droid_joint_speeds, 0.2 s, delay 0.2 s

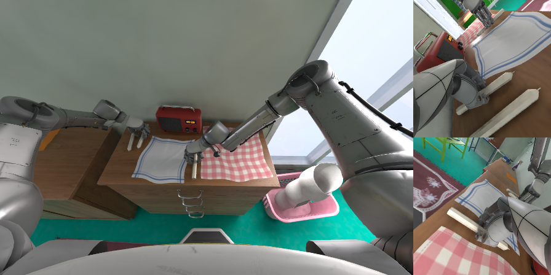R joints 88 28 -126 100 18 0 63, 499 61 887, -4 0 -100, -3 100 0, 15, tips 16 35 134, 25 66 136, 6 66 135, -11 65 131. L joints 70 55 -124 49 1 58 49, 675 388 885, 7 0 -100, 1 100 0, 15, tips 16 -34 135, 24 -64 136, 7 -65 135, -11 -65 132. Torso joints 831. Base. Head 0 50. Camera 139 -2 1528, 63 0 -78, 0 -100 0

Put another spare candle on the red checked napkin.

[-0.01, 0.25, 0.11, 0.22, 0.05, -0.29, 0.16, 1.00, 0.000, 0.000, 0.000, 0.000, 0.000, 0.000, 0.000, 0.000, 0.000, 0.000, 0.000, 0.000, 0.21, 0.38, 0.05, 0.93, -0.14, -0.73, 0.41, 1.00, 0.000, 0.000, 0.000, 0.000, 0.000, 0.000, 0.000, 0.000, 0.000, 0.000, 0.000, 0.000, 0.000, 0.000, 0.000, 0.00, 0.00, 0.00]
